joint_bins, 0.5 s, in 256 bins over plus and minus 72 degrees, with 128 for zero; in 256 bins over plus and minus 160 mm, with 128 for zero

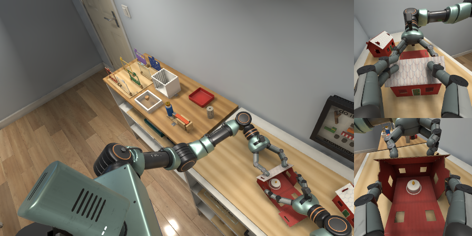R joints 41 -6 50 63 -87 3, 617 40 75, -1 93 -38, 100 1 0, 123, tips 0 -71 146, 12 69 147, -12 69 147. L joints 39 9 58 80 -96 -3, 617 96 120, 2 -95 -30, -99 3 -14, 60, tips 0 39 146, 12 -38 146, -12 -38 147. Torso joints 679. Base. Camera 221 -210 982, 13 66 -74, 91 -38 -18

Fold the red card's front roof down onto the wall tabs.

128 128 128 128 128 128 248 128 128 128 128 128 128 128 128 128 128 128 126 130 128 127 122 128 128 128 128 128 128 128 128 128 128 128 128 128
